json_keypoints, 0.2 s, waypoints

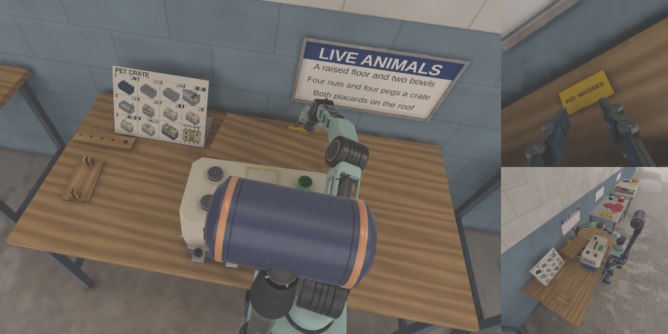R 824 58 96, 46 13 -88, -15 -96 -23, 44. Base. Camera -232 172 1192, 58 6 -81, 17 -98 5
{"arm": {"points": [768.1, 42.0, 201.3, 828.3, 89.1, 103.4, 818.8, 27.2, 88.8]}, "base": [0.0, 0.0, 0.000]}

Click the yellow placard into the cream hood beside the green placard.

{"arm": {"points": [780.6, 35.9, 186.5, 844.0, 87.4, 92.9, 833.5, 26.7, 74.5]}}
